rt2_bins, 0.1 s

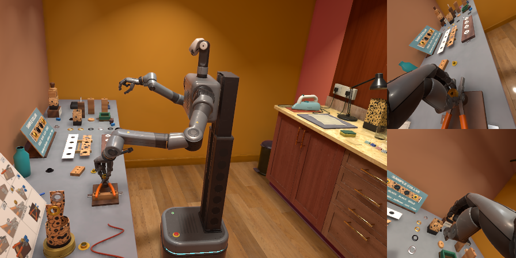R 526 -396 310, 57 -9 -82, 80 -14 58, 26, tips 16 25 124, 25 68 124, 6 68 124, -13 40 66. L 569 396 74, 1 1 -100, -61 79 0, 18, tips 17 -29 123, 25 -64 124, 6 -64 124, -13 -42 57. Base. Camera 421 1690 809, -19 -92 -34, -98 17 9

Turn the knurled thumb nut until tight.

0 128 128 128 128 128 128 187 128 128 128 128 128 128 128 128 128 128 128 128 128 129 128 128 128 90 246 128 128 128 128 128 128 128 128 128 128 128 128 128 128 128
